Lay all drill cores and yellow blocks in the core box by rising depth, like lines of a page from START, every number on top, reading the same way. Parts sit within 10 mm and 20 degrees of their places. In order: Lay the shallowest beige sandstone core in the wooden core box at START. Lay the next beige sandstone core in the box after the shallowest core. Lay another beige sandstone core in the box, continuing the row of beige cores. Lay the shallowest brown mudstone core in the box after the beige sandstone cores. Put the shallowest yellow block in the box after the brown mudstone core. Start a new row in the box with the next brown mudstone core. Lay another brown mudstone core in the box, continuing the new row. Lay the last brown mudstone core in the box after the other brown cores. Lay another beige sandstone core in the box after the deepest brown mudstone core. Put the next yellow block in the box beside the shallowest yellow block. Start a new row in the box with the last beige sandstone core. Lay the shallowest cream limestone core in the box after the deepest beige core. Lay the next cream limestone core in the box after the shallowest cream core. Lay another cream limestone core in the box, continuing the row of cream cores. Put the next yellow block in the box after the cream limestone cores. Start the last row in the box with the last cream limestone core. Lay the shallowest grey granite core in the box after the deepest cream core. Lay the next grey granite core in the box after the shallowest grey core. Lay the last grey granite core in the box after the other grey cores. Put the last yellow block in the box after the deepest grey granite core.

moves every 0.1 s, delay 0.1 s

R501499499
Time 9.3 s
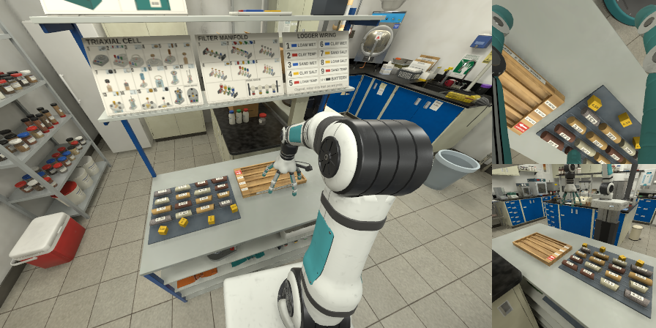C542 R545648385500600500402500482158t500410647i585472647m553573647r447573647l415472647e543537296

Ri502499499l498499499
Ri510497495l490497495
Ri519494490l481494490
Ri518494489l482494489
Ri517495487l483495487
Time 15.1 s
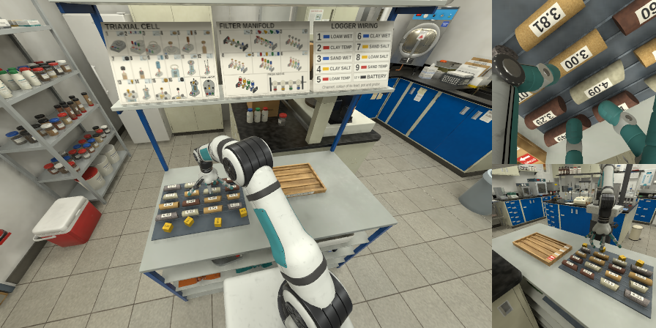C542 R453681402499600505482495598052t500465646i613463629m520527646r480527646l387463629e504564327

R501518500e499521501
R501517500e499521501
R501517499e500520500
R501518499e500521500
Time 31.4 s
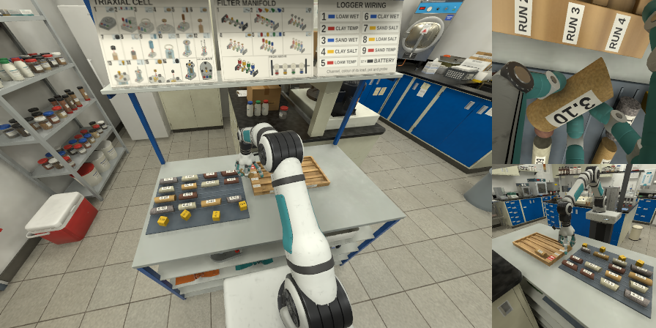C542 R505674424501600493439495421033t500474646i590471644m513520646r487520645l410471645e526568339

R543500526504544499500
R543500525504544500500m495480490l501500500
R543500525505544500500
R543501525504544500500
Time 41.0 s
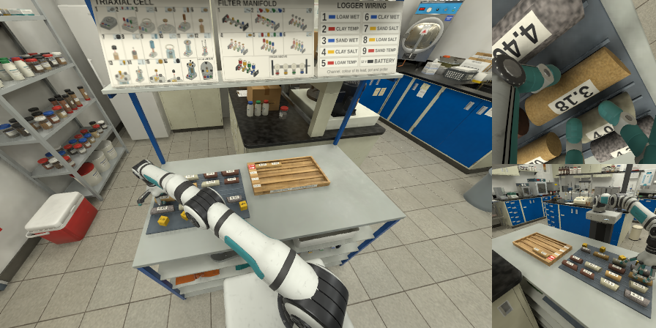C542 R389690392497599515483485597051t500466646i613464629m520527647r480527647l388464629e472609322

R501506500t500499500i500499500m500499500r500499500l499500500
Rt500503499i499500501m498498499r502498499l501500501
Rt500498502i501499499m501502501r498503501l499499499
Ri501500499m500500501r500500501
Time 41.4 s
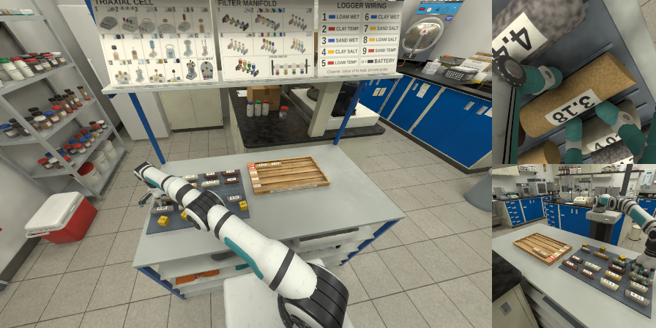C542 R389693393497599515483485597044t500469645i612464630m518525645r483524646l389464631e472613323

Rt500501501m499498501r502498501
Rt500505500m498497500r503496500
Rt500505500m497496500r503496500
Rm497496500r503496500
Rt500499500m497496500r503496500
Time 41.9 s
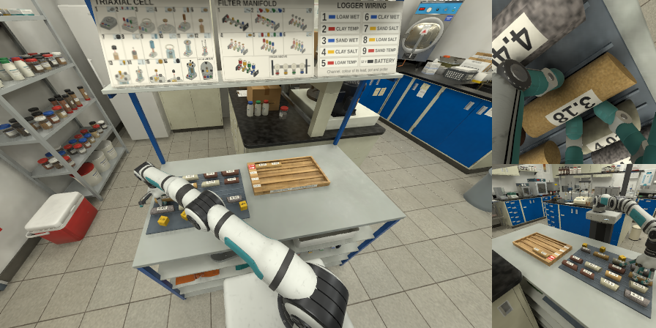C542 R389693393497599515483485597040t500471647i613463629m517523646r484522647l387463629e472613323

Rm497496500r500500499
Rt500507498m498497499r502496498
Rt500517493i496501504m494492495r507490494l502501502
Rt500525487i494502505m490485490r511483490l505502505
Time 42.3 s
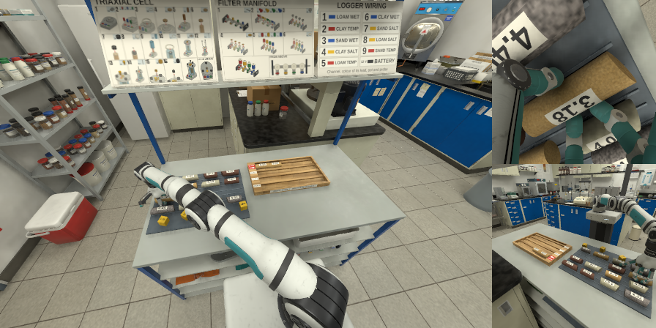C542 R389692393497599515483485597036t500471647i613463629m514520647r486520646l387463629e472613323

Rt500525486i494502505m489483489r512481489l507503506
Ri494502505m490482489r511481489l507502506
Ri494502505l506502505
Ri494502505l506502505
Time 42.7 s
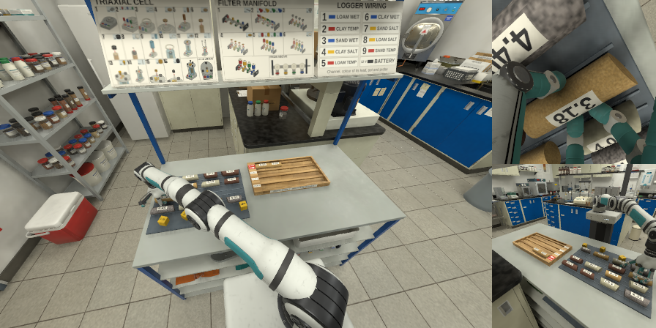C542 R389693392497599515483485597032t500474646i606465635m513520646r487519646l394466635e472613323

Ri494502504r510481489
Ri494502504m491482489
hold
R502497498i495502503
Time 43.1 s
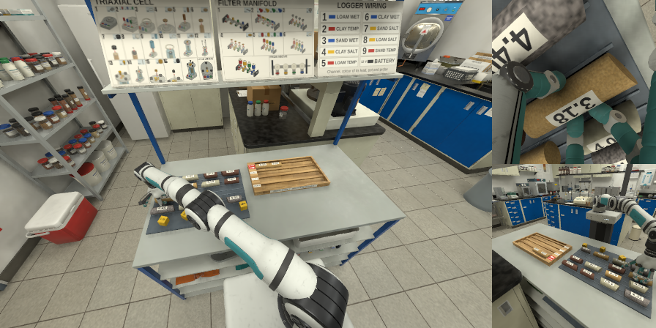C542 R389693392497599515483485597032t500473646i599468640m513519646r487519646l399467640e472613323

hold
R502497498
Ri498501501m492482489r509481489
hold
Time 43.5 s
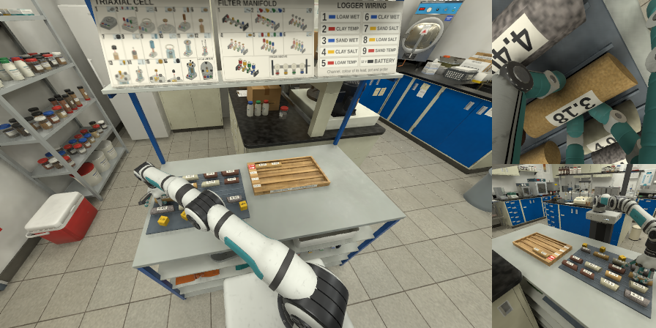C542 R389693392497599515483485597032t500473646i594470643m513519646r487519646l400467640e472612323

hold
R503488497i498500501m492482490r508480489
R503476495
R505461494
R510454495
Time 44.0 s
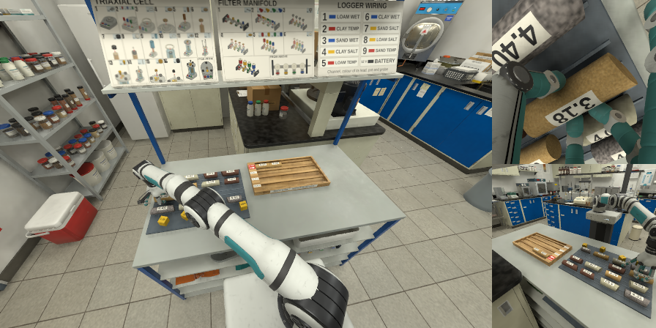C542 R389688392497599515483484597032t500473646i592470644m513519646r487519646l400467640e472607322

R526463504
R542480513
R552492520m493481490r508480489
R556497523
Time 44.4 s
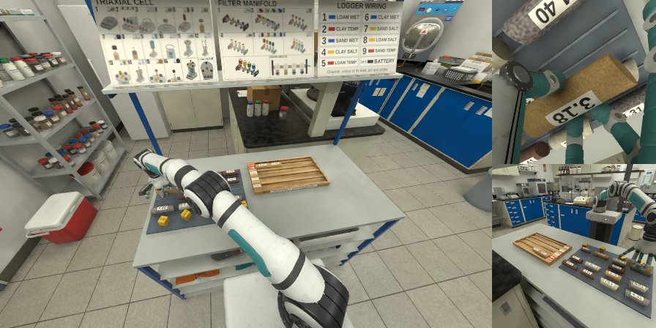C542 R399674394497599516483484597032t500473646i592470644m513519646r487519646l400467640e479587322

R558499524
R559499524
R559499524
R558499524
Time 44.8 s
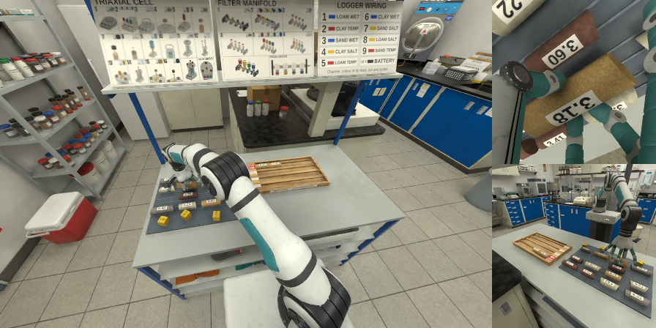C542 R424674404497599515483484597032t500473646i592470644m513519646r487519646l400467640e491574325

R558499525
R558499525499501499500t500525486m494481489r507480489
R558499524
R558499524
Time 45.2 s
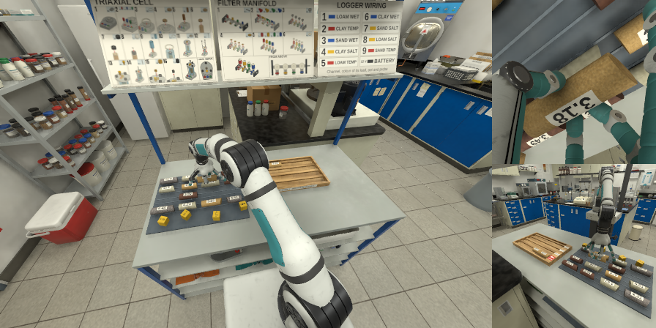C542 R450675416497599515484485598032t500473646i592470644m513519646r487519646l400467640e503569329

R558499524
R558499524
R558500524r506479489
R558499525
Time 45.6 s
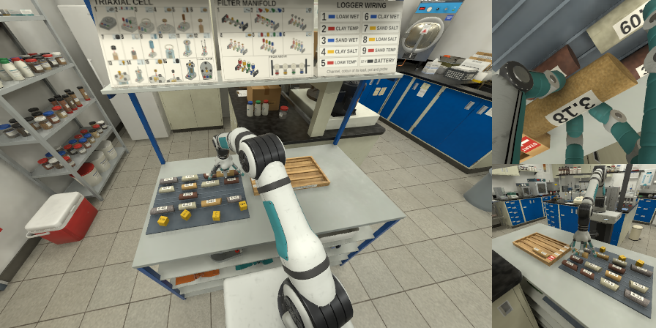C542 R475675426497599514484486598032t500473646i592470644m513519646r487519646l400467640e514567334

R558499525
R558500524m495481490
R558499524
R558499524
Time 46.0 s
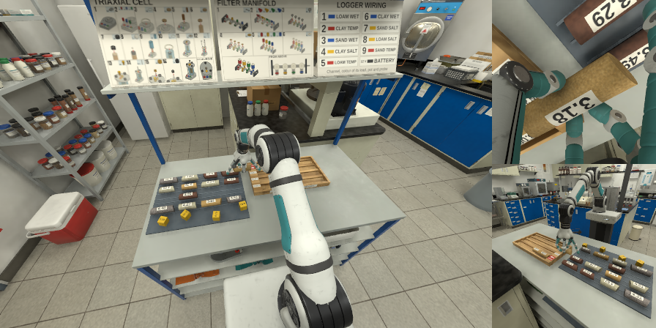C542 R500676438497599514484486598032t500473646i592470644m513519645r487519646l400467640e525569339

R558499525
R558500525
R558500525
R558500524
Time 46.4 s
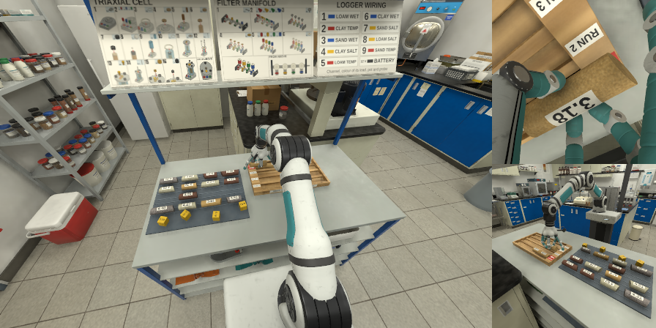C542 R525676449497599514484486598032t500473646i592470644m513519645r487519646l400467640e535576346

R554499522
R549499520m496481490r505479490
R538499516
R526499510
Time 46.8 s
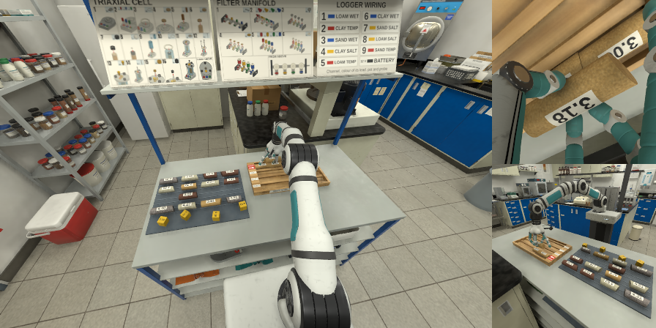C543 R549677459497599514484486598032t500473646i592470644m513519645r487519646l400467640e546588352

R514499504
hold
hold
hold
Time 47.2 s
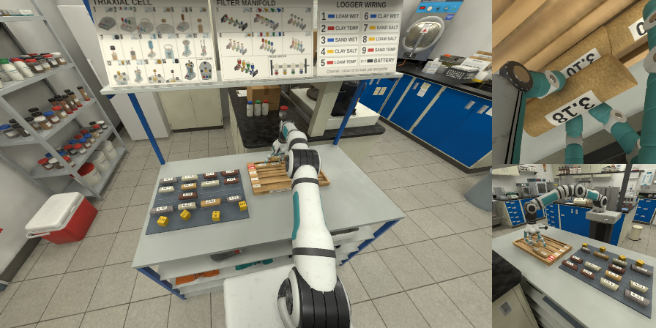C543 R557677462497599514484486598032t500473646i592470644m513519645r487519646l400467640e549594353

R500498499
B500498500
Rm497481491 B500488500
R501498499499500500500 B499473500
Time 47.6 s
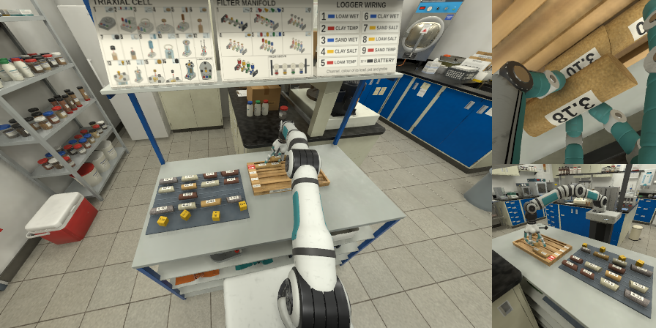C542 R557677462498599514484486598032t500473646i592470644m513519645r487519646l400467640e550593354

B499460500
B499454500
B499458500
B499470500
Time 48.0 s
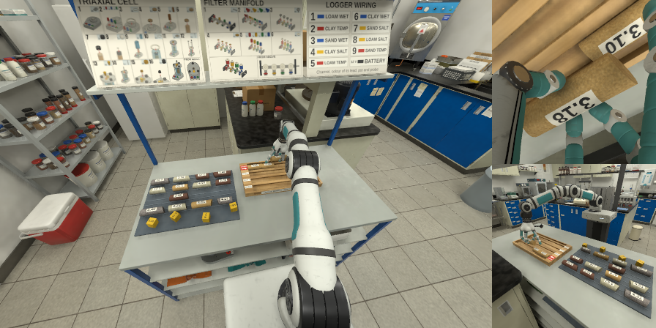C543 R557677462498599513484487598032t500473646i592470644m513519646r487519646l400467640e550595354

B500486500
hold
hold
hold
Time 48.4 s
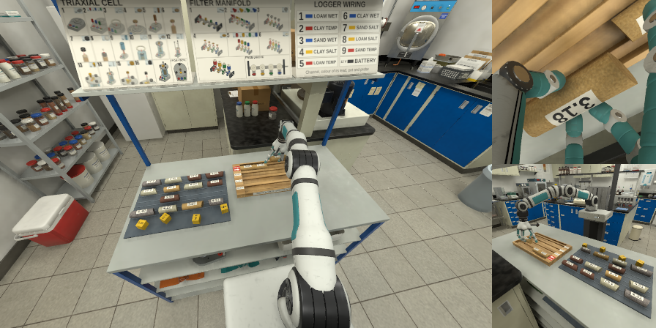C543 R556677462498599513484486598032t500473646i592470644m513519646r487519646l400467640e548595354

hold
Rm498481491r504479490
hold
hold
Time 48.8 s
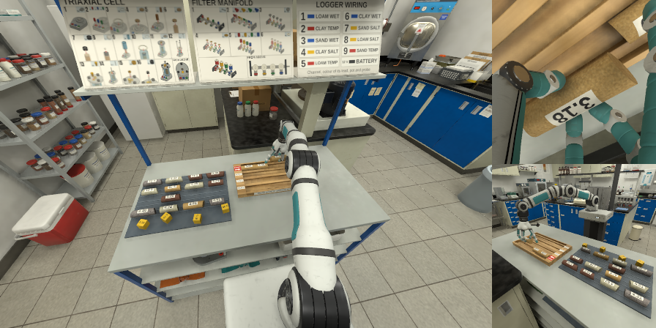C543 R556677462498599513484486598032t500473646i592470644m513519646r487519646l400467640e549595354

R498507499
R496516499
R494521498
R493520498
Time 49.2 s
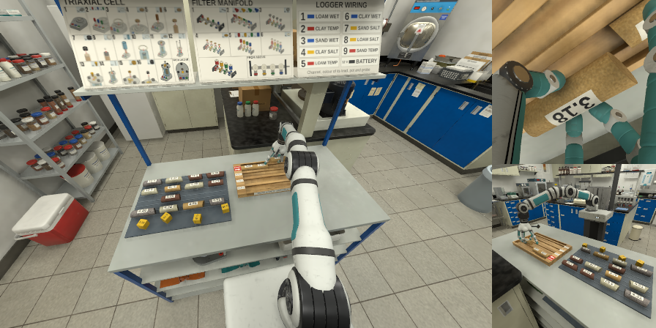C542 R556681462498599513484487598032t500473647i592470644m514518646r487519646l400467640e549597355

R492519498
R492516497
R493511497
R494504497
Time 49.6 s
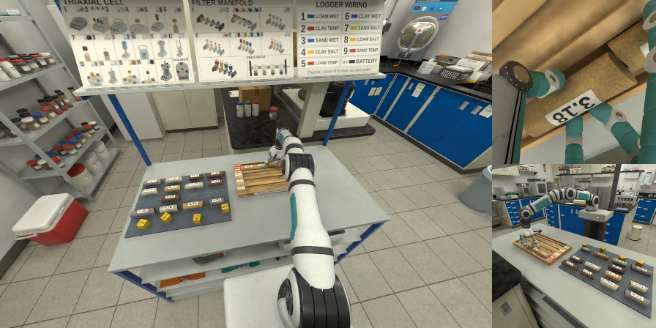C543 R552690462498599513484486598032t500473647i592470644m514518646r487519646l400467640e547600355

R496501498
hold
hold
Rt500514494m498491497r503490496
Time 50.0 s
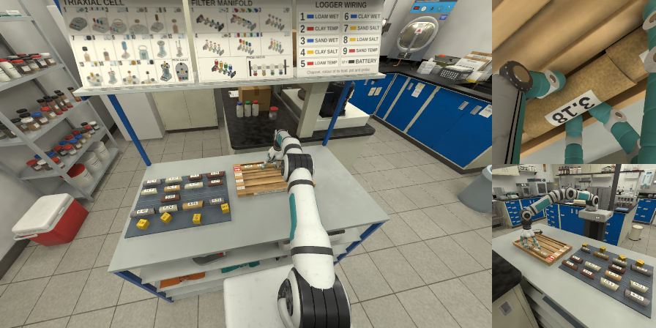C542 R551691462498599513484486598032t500473646i592470644m513519646r486519646l400467640e546600356

Rt500501500m500499500r501500500
R497500498t500499500m501500500r499500500
Rt500499500r499500499
R498499498t500499500m501499499
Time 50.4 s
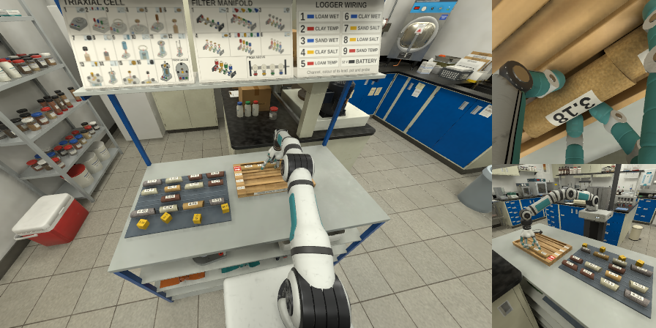C542 R551691462498599513484487598036t500472647i592470644m513521647r486521647l400467640e546600356

R499497498t500498500m501500499r500500499
R500489498t500495500i501500499m504504500r497504500l499500499
R500480498i511497493m505505500r496505500l494498495
R494470496t500498500i515495490l493498494
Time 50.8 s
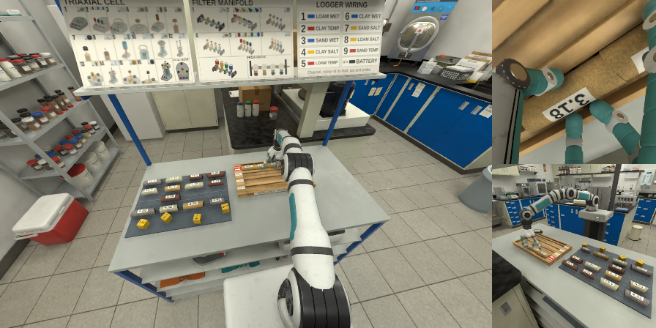C543 R550689462498599513484487598039t500469647i591470644m515521646r485521646l400468640e547598355

R485466492i515495490m502502501l491497492
R468475485501500500500t500499500i511497492m502503501r498503501l492497494
R453490478i507498494l494498495
R446498475r499502500
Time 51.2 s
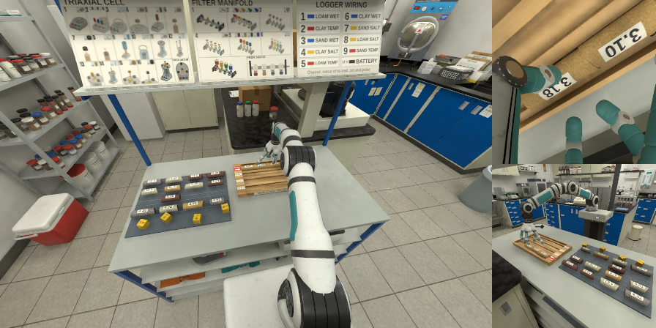C542 R543678458498599514484486598048t500467647i609465633m519526647r481526646l391465632e543587351

R446501476i502499498m501501500r499501500
R447501476i503499497
R447500475501500500500
R447500475
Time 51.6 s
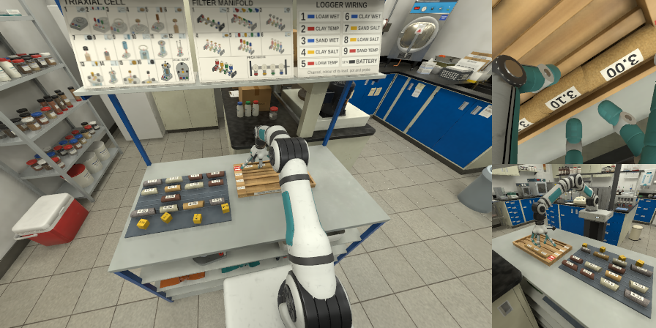C542 R519678448498599514484485598052t500466647i611464631m520527647r480527647l388463629e532576346

R447500475500499501500
R447501476500499501500
R447501476
R447501476
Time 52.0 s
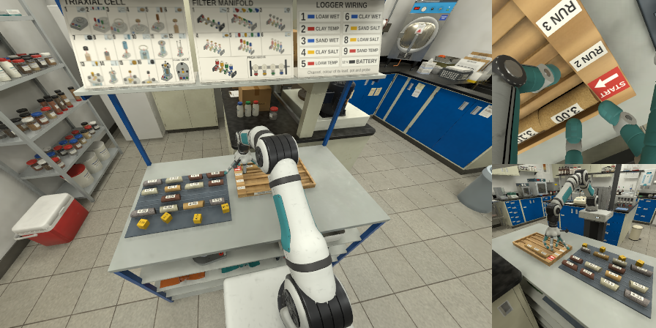C542 R495678438498599516483484597052t500466647i611464631m520528647r480527647l388463629e522571340

R448500476501500501500
R448500476
R449500476
R453503478
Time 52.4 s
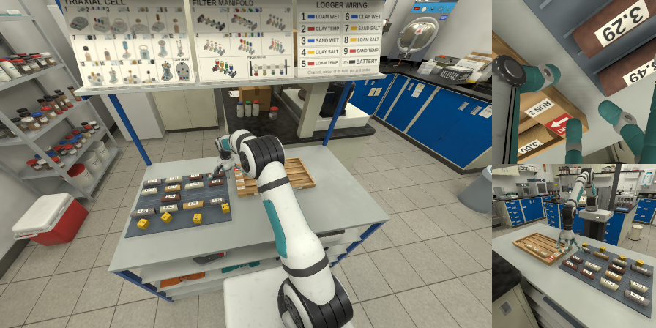C542 R471679428498599517484483597052t500466647i611464631m520528647r480527647l388463629e511570335

R460505481
R472506486
R483505491
R492502496
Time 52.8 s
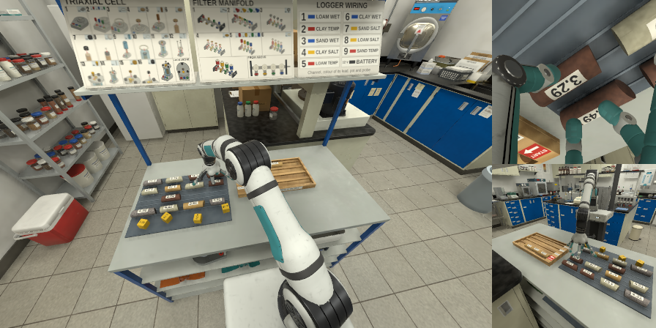C542 R453682420498599517484483597052t500466647i611464631m520528647r480527647l388463629e503572333

hold
hold
hold
R501499499501500500500
R501500499
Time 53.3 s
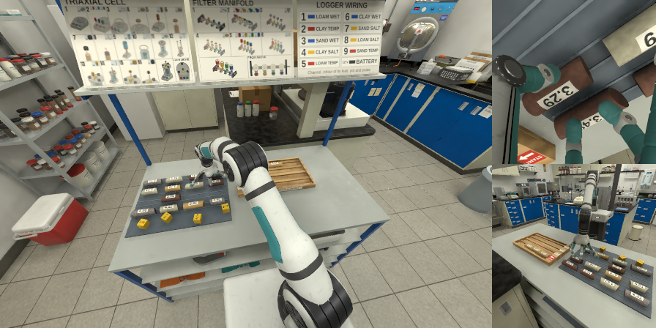C542 R451682419497599517484483597052t500466647i611464631m520528647r480527647l388463629e502573333

R501504500500499500500
R502510502
R502516503
R501518502t500501500r501499500
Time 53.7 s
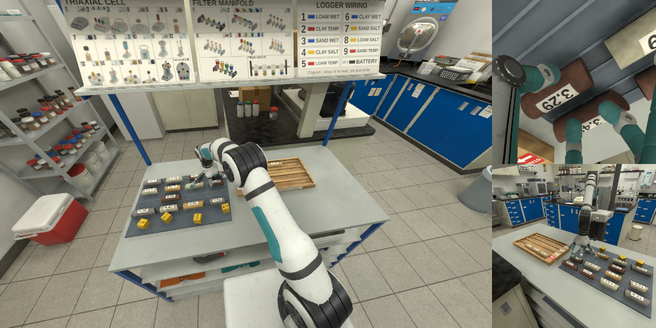C542 R451685420497599517483483597052t500466647i611464631m520528647r480527647l388463629e502574333

R501515502m499499500
R501511501t500501500
R501506500
hold
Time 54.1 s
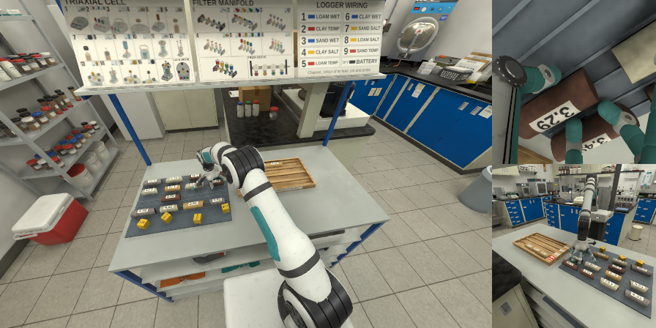C542 R451692421497599517483483597050t500467647i611464631m520527647r481527647l388463629e501579336

hold
Rt500502500m499498500r501498500
Rt500505500m497496500r503496500
Rt500505500m497496500r503496500
Rt500505500m497496500r503496500
